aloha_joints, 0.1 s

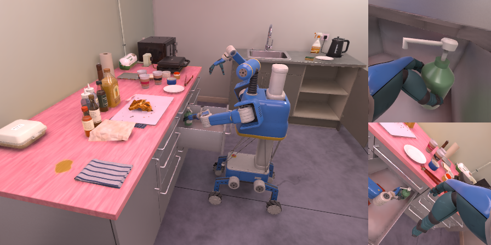R joints -31 102 86 119 109 -100 38, 340 -350 522, 0 0 -100, 100 0 0, 96, tips 15 -12 123, 21 106 124, 4 106 125. L joints 70 -5 -88 66 5 -71 164, 578 -271 79, 46 -64 -61, -81 -59 1, 73, tips 14 -4 125, 21 -93 126, 4 -92 125. Torso joints 314. Base. Camera 214 1647 1136, 18 -85 -49, -98 -21 0
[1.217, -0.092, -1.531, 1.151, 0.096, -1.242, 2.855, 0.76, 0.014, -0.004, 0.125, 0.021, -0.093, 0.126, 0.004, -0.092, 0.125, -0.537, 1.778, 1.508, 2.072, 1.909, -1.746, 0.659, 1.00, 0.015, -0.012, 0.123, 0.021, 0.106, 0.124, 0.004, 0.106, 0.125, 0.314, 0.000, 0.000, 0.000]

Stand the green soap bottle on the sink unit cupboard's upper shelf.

[1.192, -0.051, -1.506, 1.349, 0.062, -1.339, 2.807, 0.61, 0.018, -0.049, 0.116, 0.020, -0.063, 0.124, 0.004, -0.076, 0.123, -0.536, 1.777, 1.509, 2.074, 1.909, -1.748, 0.660, 1.00, 0.015, -0.012, 0.123, 0.021, 0.106, 0.124, 0.004, 0.106, 0.125, 0.314, 0.000, 0.000, 0.000]
